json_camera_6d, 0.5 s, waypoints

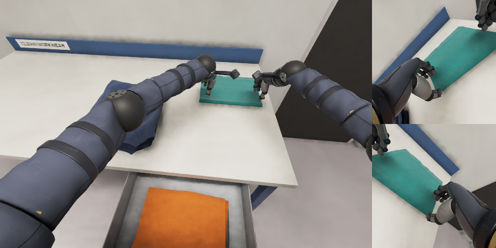R 322 -135 761, 0 58 82, -1 -82 58, 46, tips 15 16 124, 21 77 126, 4 77 126, -12 78 122, -28 80 109. L 108 -154 776, 2 58 81, -26 79 -56, 45, tips 15 -17 124, 21 -77 125, 4 -77 125, -12 -78 122, -28 -80 110. Base. Head 6 49. Camera 1358, 0 -66 -75
{"right": {"position": [0.322, -0.135, 0.761], "rotation": [-1.000, 0.002, -0.007, -0.006, -0.815, 0.579], "gripper": 0.046, "thumb": [0.015, 0.016, 0.124], "index": [0.021, 0.077, 0.126], "middle": [0.004, 0.077, 0.126], "ring": [-0.012, 0.078, 0.122], "little": [-0.028, 0.080, 0.109]}, "left": {"position": [0.108, -0.154, 0.776], "rotation": [0.964, 0.205, -0.169, -0.265, 0.787, -0.557], "gripper": 0.045, "thumb": [0.015, -0.017, 0.124], "index": [0.021, -0.077, 0.125], "middle": [0.004, -0.077, 0.125], "ring": [-0.012, -0.078, 0.122], "little": [-0.028, -0.080, 0.110]}, "base": [0.000, 0.000, 0.000], "head": [0.099, 0.849]}

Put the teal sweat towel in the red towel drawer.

{"right": {"position": [0.319, -0.124, 0.781], "rotation": [-1.000, -0.005, -0.002, 0.003, -0.823, 0.567], "gripper": 0.035, "thumb": [0.015, 0.021, 0.124], "index": [0.021, 0.072, 0.124], "middle": [0.004, 0.072, 0.125], "ring": [-0.012, 0.073, 0.122], "little": [-0.027, 0.076, 0.109]}, "left": {"position": [0.107, -0.144, 0.795], "rotation": [0.971, 0.184, -0.155, -0.240, 0.802, -0.547], "gripper": 0.034, "thumb": [0.015, -0.027, 0.123], "index": [0.021, -0.071, 0.124], "middle": [0.004, -0.073, 0.124], "ring": [-0.012, -0.074, 0.122], "little": [-0.028, -0.075, 0.110]}, "base": [0.000, 0.000, 0.000], "head": [0.097, 0.850]}
